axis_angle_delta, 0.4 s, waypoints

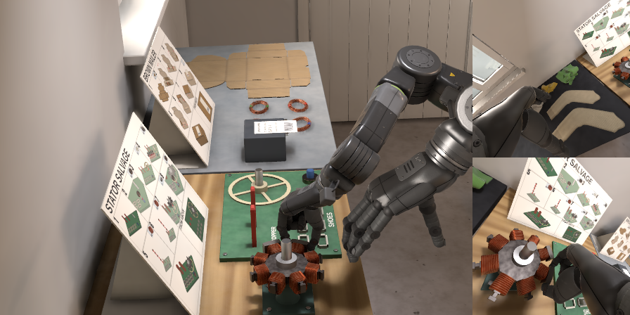R 624 -129 93, 0 0 -100, 90 -43 0, 18, tips 15 24 124, 15 70 125, 6 44 66, -10 40 59, -21 39 54. L 528 283 360, -1 0 -100, -100 0 1, 96, tips 15 12 123, 21 -106 124, 4 -106 125, -13 -107 122, -28 -104 102. Base. Camera 723 1145 939, 1 -89 -45, -100 1 -5

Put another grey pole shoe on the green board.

right position: -1.8 1.3 -0.1; rotation: 0.00 0.00 -1.00 16.8; gripper: 0.3; thumb: 0.1 1.6 -0.4; index: 0.2 -1.7 -0.5; middle: 0.0 0.0 -0.3; ring: 0.0 0.1 -0.1; little: 0.0 0.1 -0.2
left position: 0.0 0.0 0.0
base: 0.0 0.0 0.0
